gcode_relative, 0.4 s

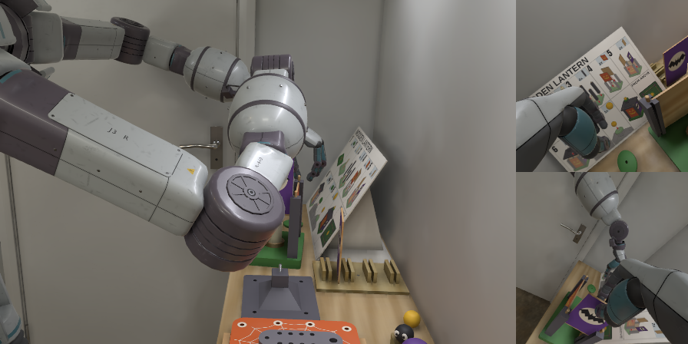R 592 238 1105, 7 9 -99, 32 94 11, 0, tips 22 48 152, 30 67 154, 6 68 154. L 737 462 990, 0 0 -100, -94 34 0, 16, tips 21 -39 153, 30 -76 155, 6 -76 155. Base. Camera 335 -972 1414, 17 95 -27, 98 -17 2

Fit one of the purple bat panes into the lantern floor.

T1 G91 G1 X0.8 Y-0.1 Z-61.6
T1 M100 (index) -0.7 0.6 0.9
T2 G91 G1 X0.0 Y0.0 Z0.0 A0.0 B0.0 C0.0 S16.6
